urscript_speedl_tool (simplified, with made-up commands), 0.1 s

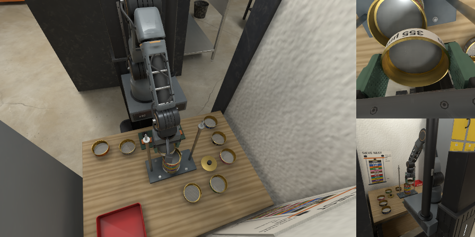R -1 630 301, 1 100 -4, -95 -1 -30, 80. Base. Camera 807, 6 82 57, 100 -8 0

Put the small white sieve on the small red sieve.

speedl(in_tool([0.084, -0.040, 0.041, -0.01, -0.06, -0.02]), a=5)
rq_move(64)
set_base([0.000, 0.000, 0.00])
